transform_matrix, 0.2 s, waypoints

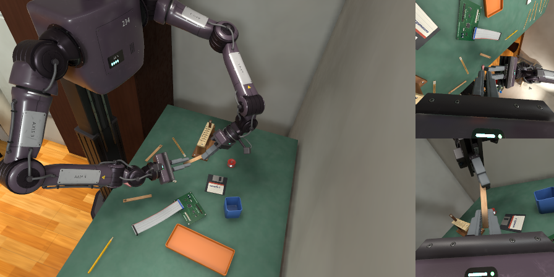R 394 -20 188, 55 82 -16, 71 -57 -41, 12. L 455 23 224, -46 -58 -67, -15 -69 70, 3. Base. Camera 730 -586 1077, -27 61 -75, 88 48 7
right matrix: 0.429 0.715 0.552 0.394 -0.110 -0.565 0.817 -0.020 0.896 -0.412 -0.164 0.188; gripper: 0.012
left matrix: 0.874 -0.150 -0.462 0.455 -0.426 -0.695 -0.580 0.023 -0.234 0.704 -0.671 0.224; gripper: 0.003
base: 0.000 0.000 0.000

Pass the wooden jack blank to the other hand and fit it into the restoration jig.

right matrix: 0.430 0.714 0.552 0.395 -0.111 -0.565 0.818 -0.020 0.896 -0.413 -0.164 0.189; gripper: 0.036
left matrix: 0.874 -0.151 -0.462 0.456 -0.426 -0.695 -0.579 0.023 -0.233 0.703 -0.671 0.224; gripper: 0.000
